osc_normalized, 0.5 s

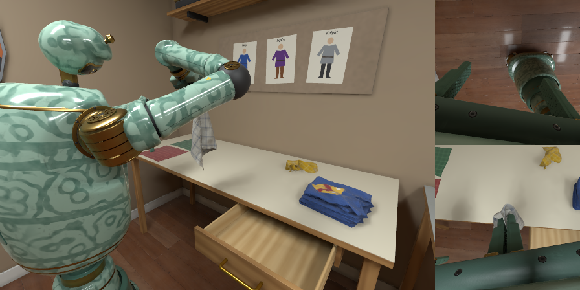R 492 -53 1267, 70 10 -71, 25 -96 12, 2. L 415 241 1009, 0 -2 -100, -26 -96 2, 108. Base. Camera -113 -687 1320, 72 63 -29, 66 -75 -1

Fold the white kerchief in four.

[-0.001, -0.002, 0.000, 0.000, 0.000, 0.000, 0.94, -0.001, 0.000, 0.002, 0.000, 0.000, 0.000, -0.96, 0.066, 0.037, 0.000]
